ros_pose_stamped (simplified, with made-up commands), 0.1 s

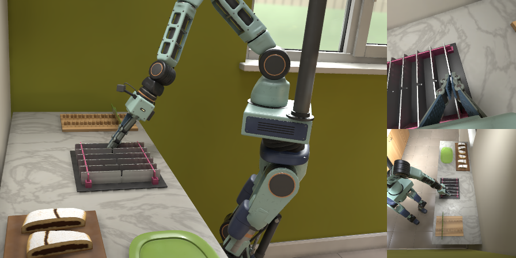R 496 284 39, 46 28 -84, 50 -87 -1, 3. Camera -32 1671 567, 18 -94 -30, -97 -21 8
pose: {position: {x: 0.4958, y: 0.2838, z: 0.0386}, orientation: {x: -0.928, y: -0.248, z: -0.269, w: 0.077}}
gripper: {position: 0.0025}

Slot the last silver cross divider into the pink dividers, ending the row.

pose: {position: {x: 0.4958, y: 0.2839, z: 0.0286}, orientation: {x: -0.928, y: -0.249, z: -0.266, w: 0.077}}
gripper: {position: 0.0000}
